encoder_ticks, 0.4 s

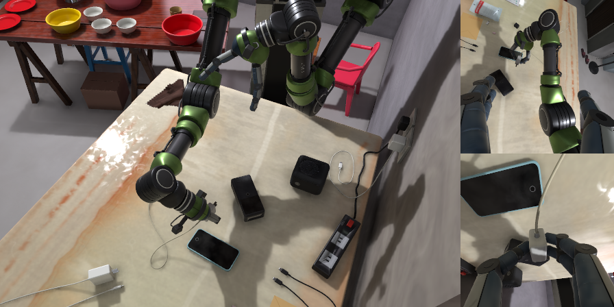R joints 10 42 60 47 -102 131, 651 -224 876, -36 22 -91, -52 -86 0, 18, tips 0 -16 144, 12 18 146, -12 18 146. L joints -37 40 124 43 -105 134, 473 -176 1194, 40 -41 -82, -33 -90 29, 126, tips 0 75 145, 12 -74 147, -12 -74 147. Torso joints 558. Base. Camera 1117 -126 1752, -62 -4 -78, -8 100 1
2164,2525,2732,2584,883,3533,18,0,-16,144,12,18,146,-12,18,146,1630,2504,3460,2534,857,3575,126,0,75,145,12,-74,147,-12,-74,147,558,0,0,2048

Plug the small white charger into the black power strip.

2165,2524,2735,2584,882,3533,3,0,8,133,12,-5,135,-12,-5,135,1628,2505,3460,2532,857,3574,126,0,75,145,12,-74,147,-12,-74,147,558,-20,20,2199
